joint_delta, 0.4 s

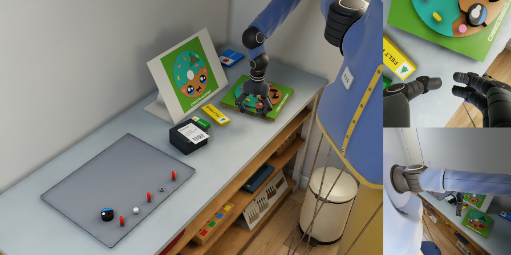R joints 89 108 -126 139 -64 -28 -43, 227 -550 71, -1 -2 -100, -92 39 0, 20, tips 0 -22 159, 15 21 160, -15 21 160. Torso joints 844. Camera 851 950 1276, -18 -76 -63, -98 22 1

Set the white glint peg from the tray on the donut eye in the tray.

R529338445507508489660499t500500500i500500500m500500500 T509
